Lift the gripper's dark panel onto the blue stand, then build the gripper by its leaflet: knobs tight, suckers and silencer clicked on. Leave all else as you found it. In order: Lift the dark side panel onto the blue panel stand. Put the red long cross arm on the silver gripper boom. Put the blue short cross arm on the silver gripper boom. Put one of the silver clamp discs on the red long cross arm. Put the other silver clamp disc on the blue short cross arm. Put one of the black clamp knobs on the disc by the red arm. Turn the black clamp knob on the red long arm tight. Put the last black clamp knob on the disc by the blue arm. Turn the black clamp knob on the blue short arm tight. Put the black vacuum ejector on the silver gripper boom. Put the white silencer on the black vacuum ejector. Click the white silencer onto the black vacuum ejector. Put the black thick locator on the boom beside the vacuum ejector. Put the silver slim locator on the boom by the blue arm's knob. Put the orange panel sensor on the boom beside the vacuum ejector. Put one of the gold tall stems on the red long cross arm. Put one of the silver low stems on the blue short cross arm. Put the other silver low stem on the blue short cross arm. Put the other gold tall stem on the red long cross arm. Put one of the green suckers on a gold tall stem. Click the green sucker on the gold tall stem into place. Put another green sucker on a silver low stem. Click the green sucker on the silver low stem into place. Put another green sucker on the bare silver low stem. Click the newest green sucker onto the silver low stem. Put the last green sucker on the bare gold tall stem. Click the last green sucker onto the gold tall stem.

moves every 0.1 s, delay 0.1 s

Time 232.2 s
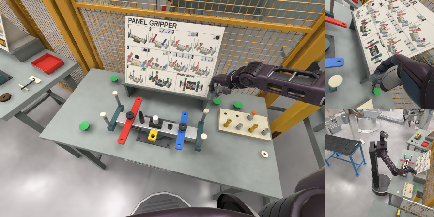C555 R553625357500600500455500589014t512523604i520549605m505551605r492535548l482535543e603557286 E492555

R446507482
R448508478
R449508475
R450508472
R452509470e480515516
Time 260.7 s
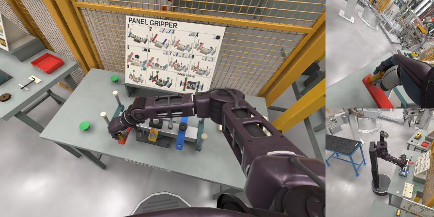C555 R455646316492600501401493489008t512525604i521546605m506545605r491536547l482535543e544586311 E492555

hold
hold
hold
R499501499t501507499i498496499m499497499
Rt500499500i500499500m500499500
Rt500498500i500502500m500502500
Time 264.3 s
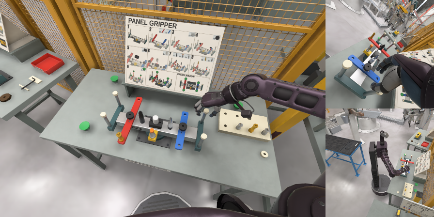C555 R542624329497600501402497522033t513516604i520562605m506562605r491534555l482533550e608561277 E492555

R558496509500507498500
R558498509500507498500
R556503509499506499500
R554513508499506499500
R550524507500505499500
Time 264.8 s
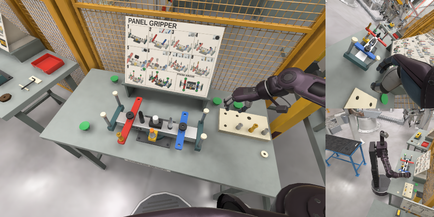C555 R573623335499600500406499533033t513516604i520562605m506562605r491534555l482533550e612558269 E492555

R541536506500505498500
R530546504e491517517
R519552503500502499500
R510552502500501499500
R503541500500501499500
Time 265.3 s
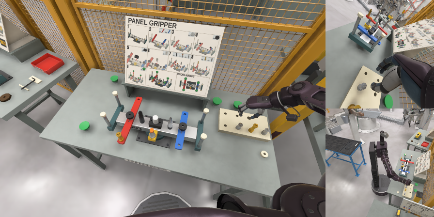C555 R592641338500600500408500539033t513516604i520562605m506562605r491534555l482533550e608564274 E492555

R499522499
hold
hold
R499499499
hold
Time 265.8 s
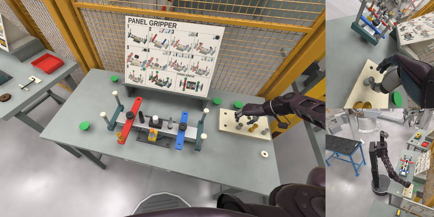C555 R593652338500600500408500540033t513516604i520562605m506562605r491534555l482533550e605570278 E492555

hold
R499511500t500504500i500496500m499496500
R498523501
R498529501t500504500i500496500m500496500
R499526500t500503500i500496500m500496500
R499516499t500503500i500496500m500496500
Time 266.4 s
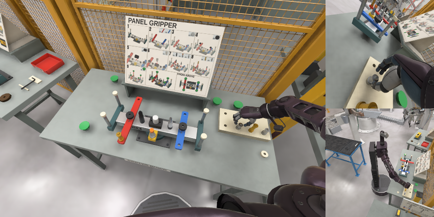C555 R593659338500600499408500540026t513520604i520558605m505558605r491534555l482533550e602576280 E492555

Rt500503500i500496500m500496500
Rt500504500i500496500m500496500
Rt500504500i500496500m500496500
Rt500504500i500496500m500496500
Rt500502500i500496500m500496500
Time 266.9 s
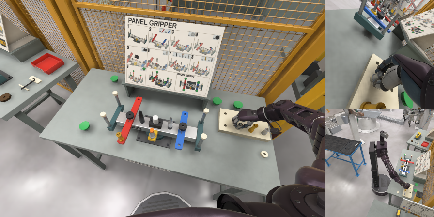C555 R593663338500600500408500540016t513524604i520552605m505552605r491534555l482533550e599579281 E492555

Rt500499500i500496500m500496500
Ri500495500m500496500
Rt500503500i500499500m500499500
Rt500510498i500499499m500499499r500500499
Rt501516496i499497498m500497498r500500497l500500498
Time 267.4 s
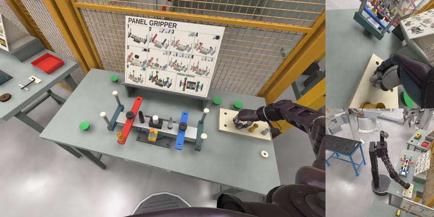C555 R593663338500600500408500540012t513523605i520548606m505548605r491534555l482533550e600579281 E492555

R499487500t501515495i499495498m500495497
R498465501t501514496i499493498m499492497l501500498
R492449506500501500500t502512496i498492497m499491496r500500498l501501498
R483446514500503501500i498491497r500500498
R473453522500505501500m500495498r500500498l500500498
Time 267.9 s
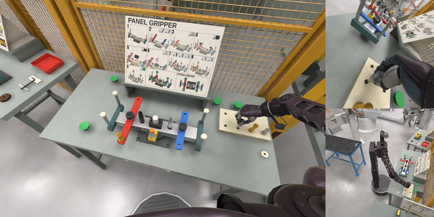C555 R592652339501600500409501541008t512528604i520550606m505547605r492534552l482533547e604571278 E492555

R465459528500506500500
R458466528500507500500t502512496m500496498r500500498l500500498
R452471526500507501500
R449475522500508501500
R446477517500508501500r500501498l500501499
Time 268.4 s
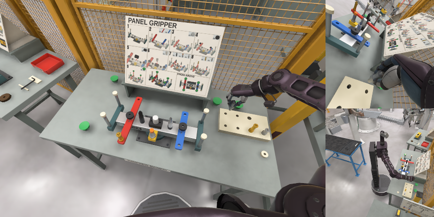C555 R576633351500600500413500550008t513528604i520549606m505547605r492533549l482534544e604564281 E492555

R445479510500509501500
R442480503500509501500
R441484496500509501500e492491513
R441490490500508501500e490491515
R445503485500508501500e489499514
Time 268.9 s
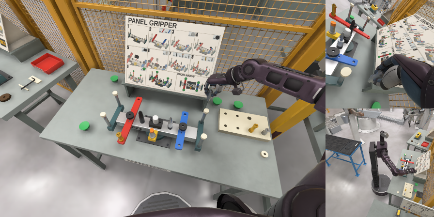C555 R548624356499600499421500561008t513528604i520549606m505547605r492534548l482535543e600561288 E492555

R451519482500507500500
R463534484500505500500
R478544490500503500500
R490538495
R497520498i498490496r500501499l500500499
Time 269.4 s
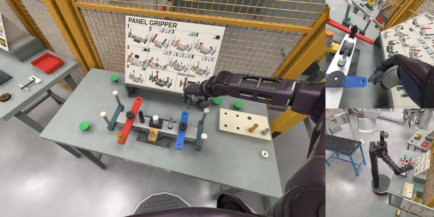C555 R528634349499600499427500569008t513528604i520549606m505547605r492534548l482535543e594566295 E492555

hold
R500499499
hold
hold
hold
